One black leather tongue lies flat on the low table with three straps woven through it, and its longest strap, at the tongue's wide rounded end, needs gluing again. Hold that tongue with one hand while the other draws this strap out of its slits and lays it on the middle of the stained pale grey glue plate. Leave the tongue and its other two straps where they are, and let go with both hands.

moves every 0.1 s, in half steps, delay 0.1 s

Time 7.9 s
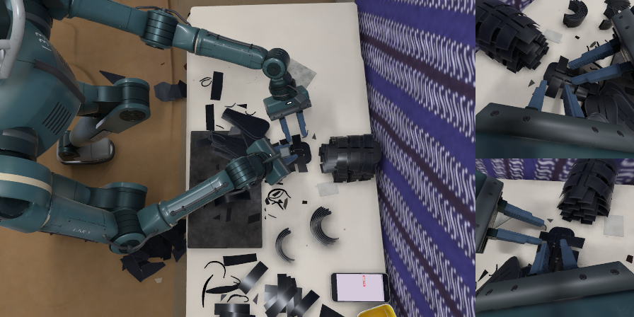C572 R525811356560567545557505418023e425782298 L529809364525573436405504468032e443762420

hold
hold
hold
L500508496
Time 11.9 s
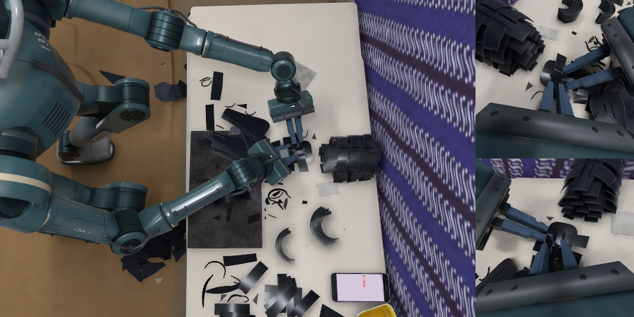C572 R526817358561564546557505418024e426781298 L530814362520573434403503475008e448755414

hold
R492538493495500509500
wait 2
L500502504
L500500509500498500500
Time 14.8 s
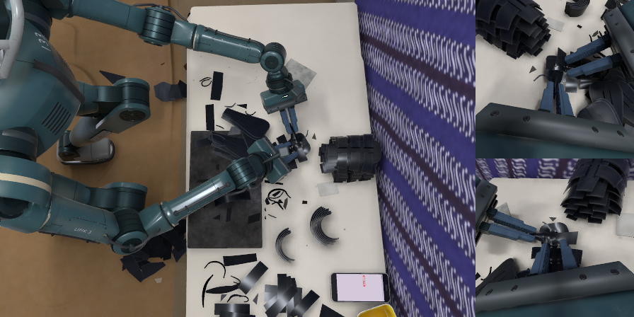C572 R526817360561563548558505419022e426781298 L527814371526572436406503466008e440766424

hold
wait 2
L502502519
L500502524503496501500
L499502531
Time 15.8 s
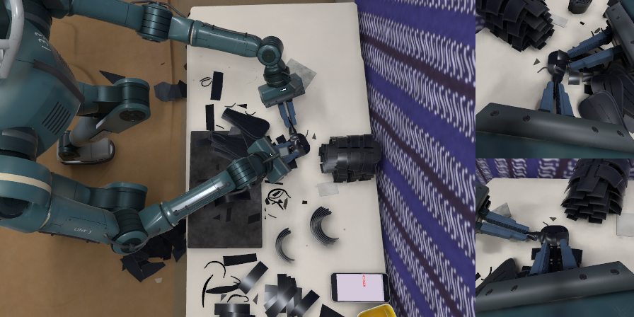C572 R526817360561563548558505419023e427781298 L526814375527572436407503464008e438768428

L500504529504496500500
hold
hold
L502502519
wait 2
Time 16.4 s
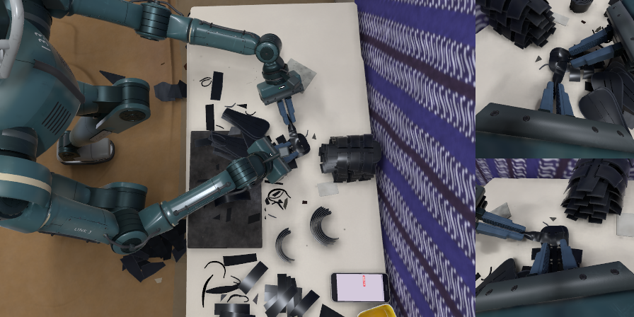C572 R526817360561563548558505419023e426781298 L526814377528572436407503463008e437769429

L501504526
L500502533503496501500
L497502541
L494500545503494501500
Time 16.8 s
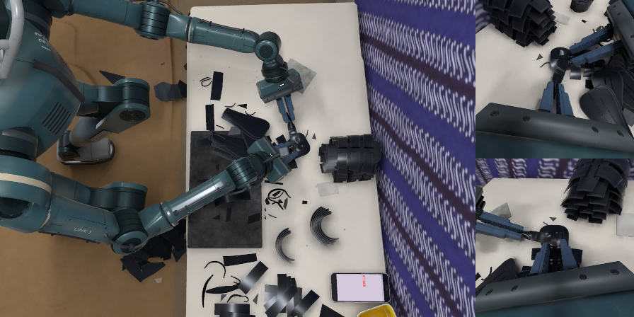C572 R526817360561563548558505419023e426781298 L525813379528572436407503462008e437769430

L493494547503494501500
L494490545503494501500
L495488527502494499500
L495494518
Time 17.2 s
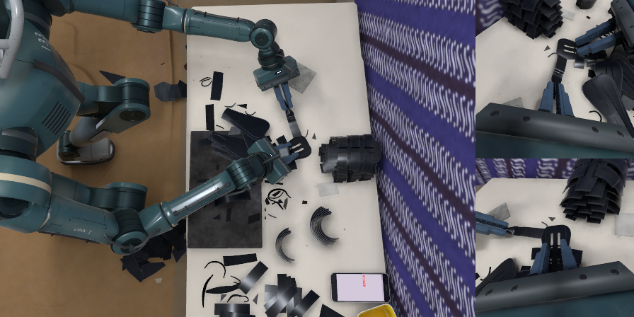C572 R526817359561563547558505419023e426781298 L524811388531573438409503459008e433771436

L498498510
hold
L500502500
hold
R492536486495502509503 L501502502
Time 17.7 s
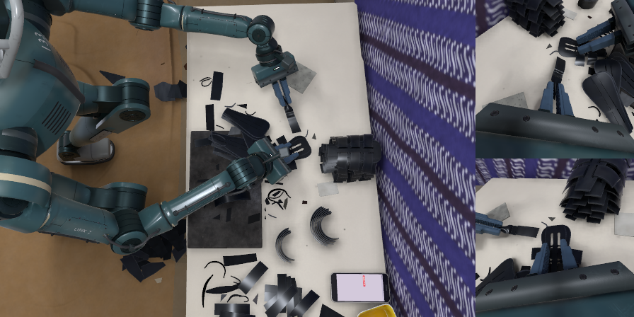C572 R526817359561563547558505419023e426781298 L523810390532573439410504457008e432772438

R494528487 L504494514498500501500
R496520491 L506482528496500502500
R499510492 L510470546496500500500
R499500494496502506504 L510464557493500499500
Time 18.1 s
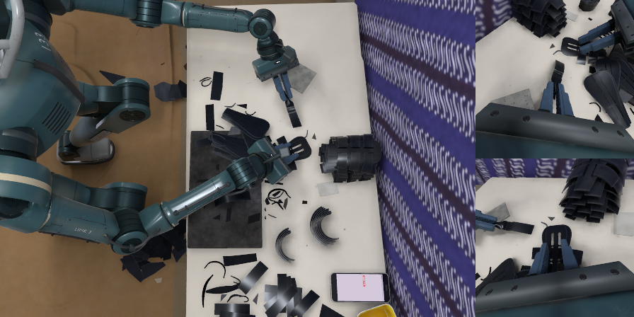C572 R526816359561564547558505418025e427781298 L524808394531572438410503457008e432771440

R496482491 L511468568491500500500
R492462488496500502500e495502498 L512480569491500500500
R487450477498496501500e486508498 L513490573493500499500
R482448464500494500500e479514498 L512496574493500499500
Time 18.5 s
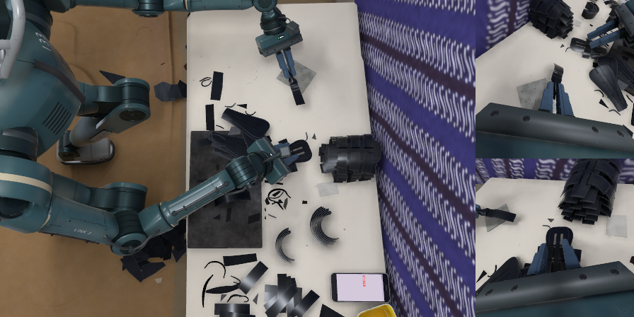C572 R525811357559567545557505418028e426781298 L527802408532568434410501457008e433767446

R478448457500492500500e478516499 L508500562493500499500
R478448457500492500500e480512505 L507500545495500498500
R483456464500494500500e485508507 L504502524
R488468473500496500500e494504501
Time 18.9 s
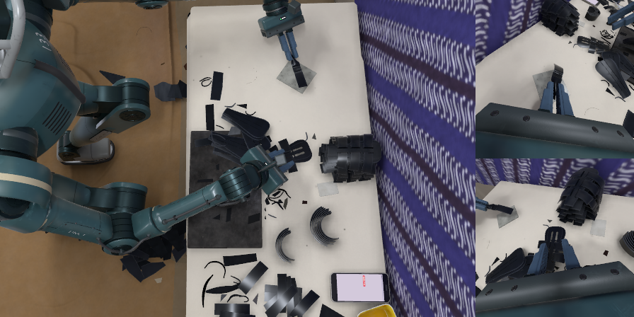C572 R521799348557566548561505421028e422784298 L528802420532564430409500458008e436763449

R493484485 L500502500
hold
hold
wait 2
L503512501500502500500
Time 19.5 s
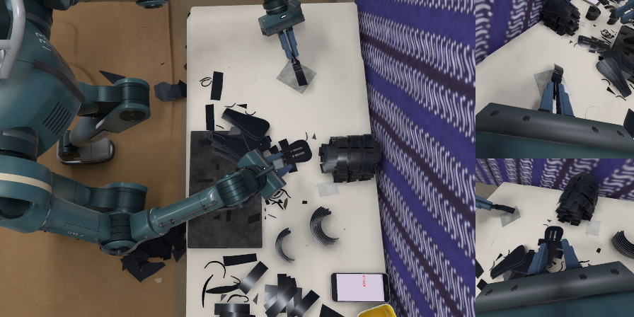C572 R520796345556567549562505422028e421785297 L528802420532564430409500458008e436762449

L504522505500504500500
L505532506500506500500
L505538506500508500500
L503534503
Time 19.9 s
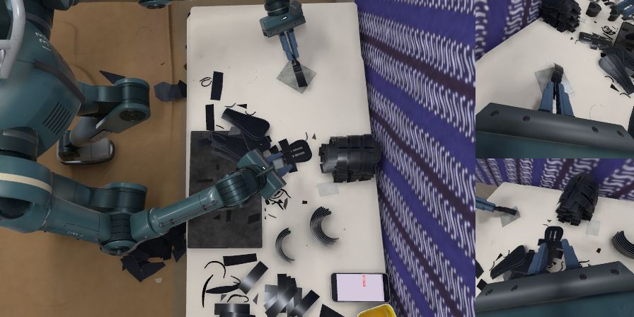C572 R520796345556567549562505422028e421785297 L529806421530564429408500460008e439760447

L501526502
L499520503
L501512502
L500506500
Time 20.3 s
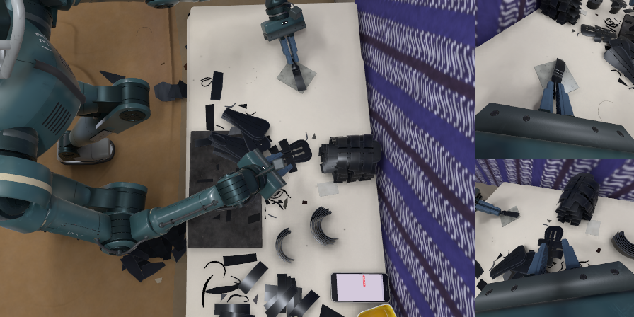C572 R520796345556567549562505422028e421785297 L529812421528564428407500463008e444754443

hold
hold
hold
L500500500501500502520
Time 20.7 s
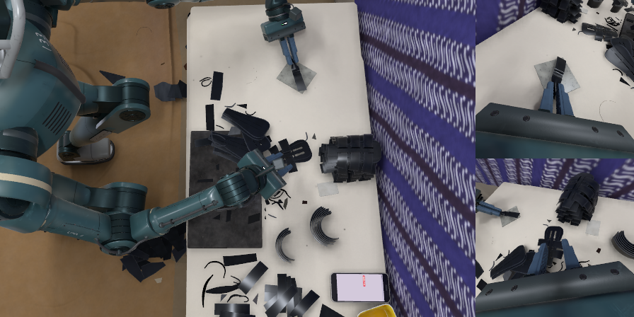C572 R520796345556567549562505422028e421785297 L530813421529564428407500463008e445753442

hold
hold
hold
hold
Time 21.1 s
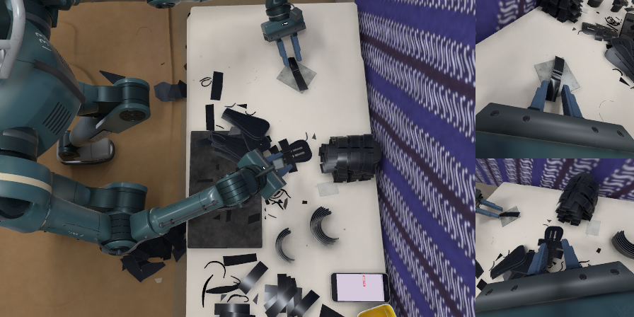C572 R520796345556567549562505422028e421785297 L529813421528564429407499463028e445752442

hold
L501498502
L501490502
L500478500499500498492
L498470490500498500500
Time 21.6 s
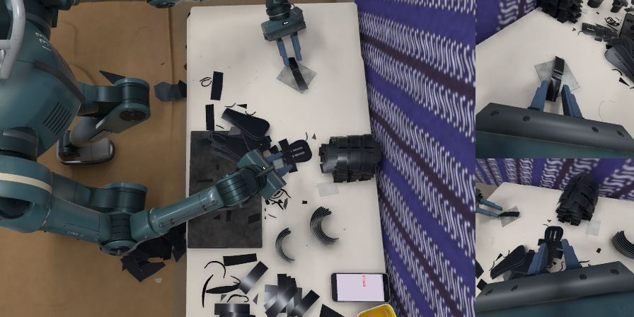C572 R520797345556567549562505422028e421785297 L530812421528564429407499463028e445753443

L497464475500496500500
L498474442503490501500
L498490413503486501500e464548494
L498496395503484501500
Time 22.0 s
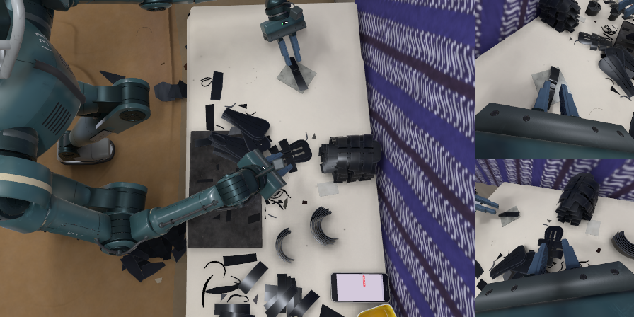C572 R520796345556567549562505422028e421785297 L529805416531565431409500459020e437763445

L499496397501484502500
L499496397501484502500
L498496400503482501500
L498496400503482501500
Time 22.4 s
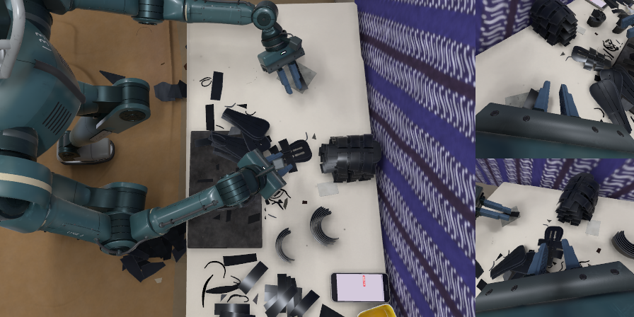C572 R520797345556567549562505422028e421785297 L529805394538567436415499448020e433770440

L498496400503484501500
L499496402503484501500
L498496404503484501500
L498496419503486501500
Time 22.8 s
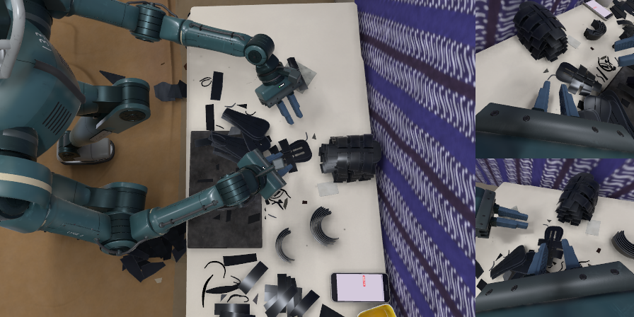C572 R520796345556567549562505422028e421785297 L529803372545569444422500437020e433773429

L499496441503490501500
L501498469e506494484
L501498488500498500500
L501500502
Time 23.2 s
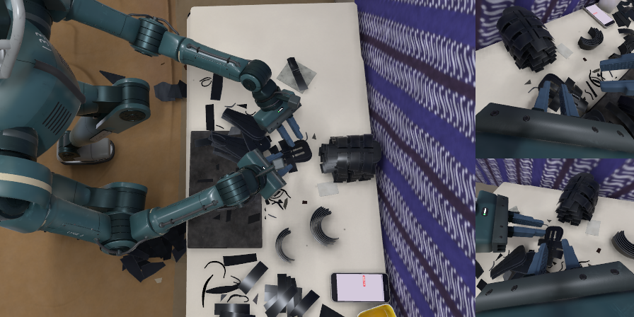C572 R520796345556567549562505422028e421785297 L528803359548571448427500431020e434773421

hold
hold
hold
L507512497500496500500
L517522490500490500500
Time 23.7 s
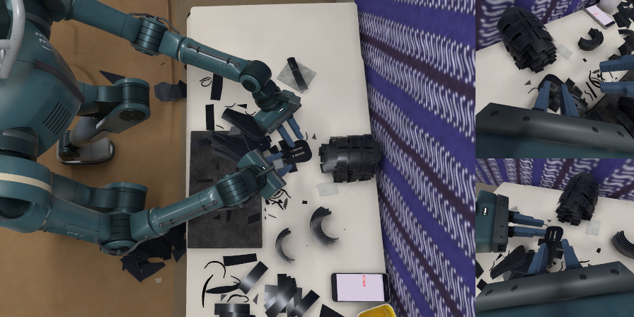C572 R520797345556567549562505422028e421785297 L529803359549571449428500431020e434773421

L526532486500482500500
L528538485500480500500e511488471
L520538491500486500500e509490481
L510530498e502496490
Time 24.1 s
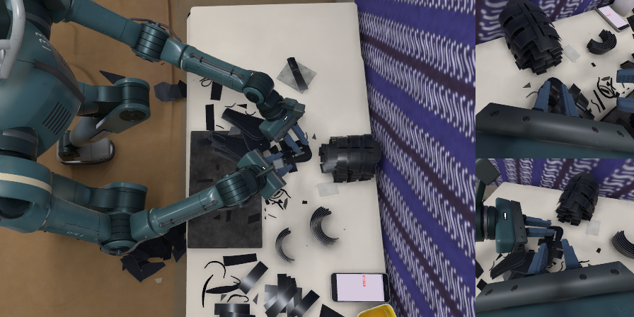C572 R520797345556567549562505422028e421785297 L533809356554571454435499424020e436771416

L502522499e499500494
L500516500e498500496
L502508499500506500500e504492498
L504504498500514500500
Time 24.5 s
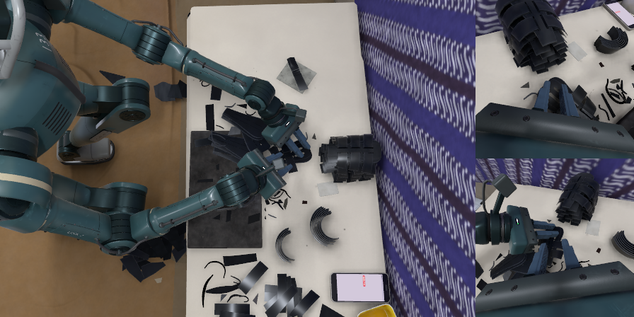C572 R520796345556567549562505422028e421785297 L535814356555571455437499422020e437771414

L507502497500522500500
L511502495500526500500
L511502495503528501500
L509502496503528501500
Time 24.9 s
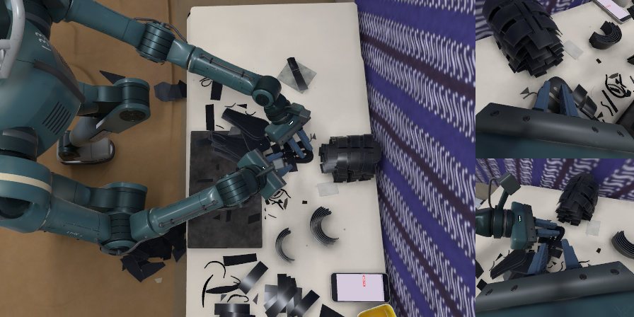C572 R520796345556567549562505422028e421784297 L536815355548570447426499432020e441766412

L508500499500524500500
L505500498500518500500
hold
hold
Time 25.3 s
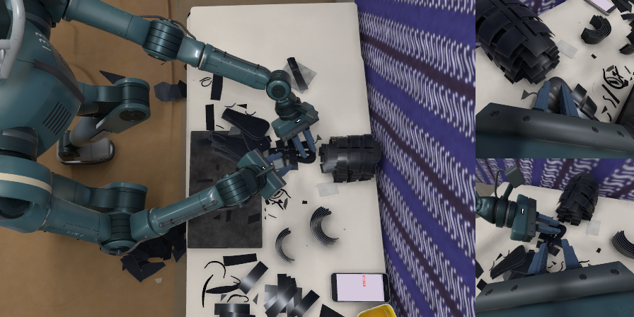C572 R520797345556567549562505422028e421784297 L537815353537570440415499447020e448754406

hold
hold
L500490500500502500500
L498478501
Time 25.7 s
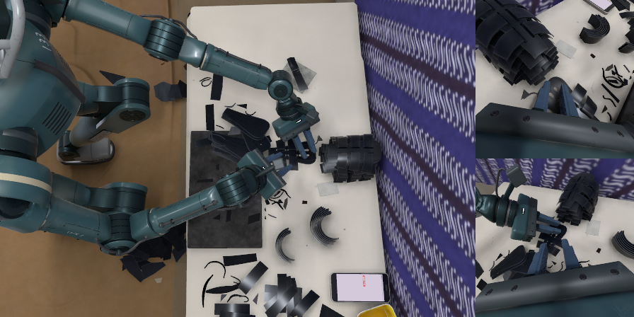C572 R520797345556567549562505422028e421784297 L537815353537571439415500448020e448752406

L494462507
L487448515
L479434527
L473426537e481532570
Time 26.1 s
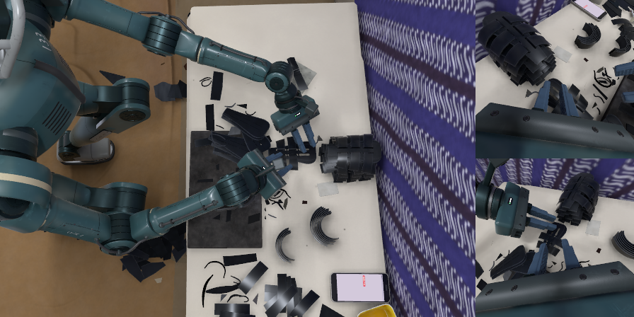C572 R520796345556567549562505422028e421784297 L536805356537571440415500448020e445760413

L475434536
L479450527498502501500
L489472514
hold
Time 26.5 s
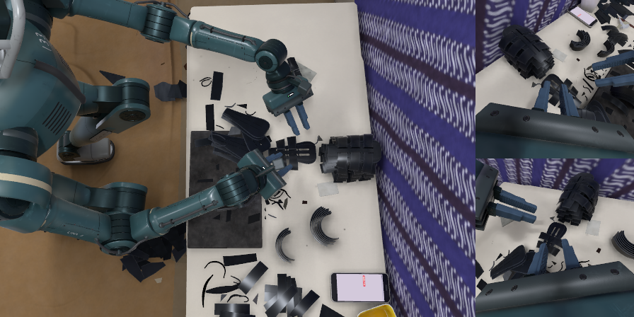C572 R520796345556567549562505422028e421785297 L531793363537571440415500448020e441765425

hold
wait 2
L500498500
hold
hold
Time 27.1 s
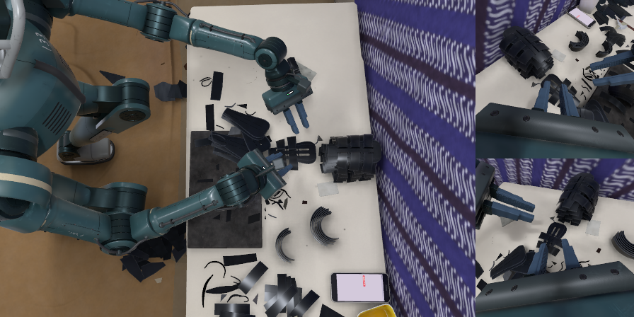C572 R520796345556567549562505422028e421785297 L531792363537570439414500448020e441765426

hold
hold
hold
hold
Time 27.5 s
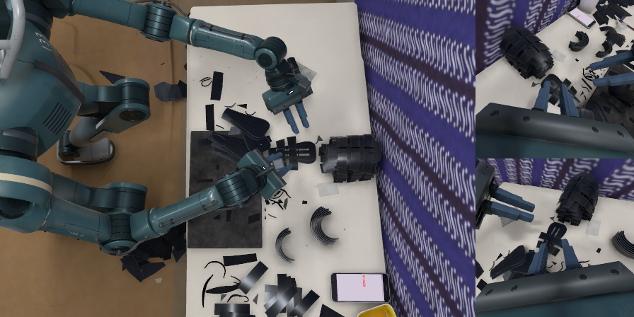C572 R520796345556567549562505422028e421785297 L531792364537570439414500448020e441765426

hold
hold
hold
hold
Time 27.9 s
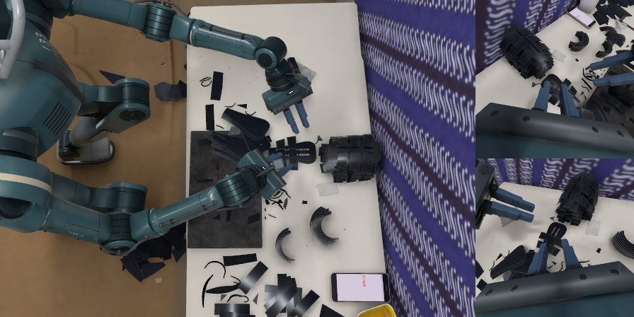C572 R520797345556567549562505422028e421785297 L531792364537570439414500448020e441765426

done
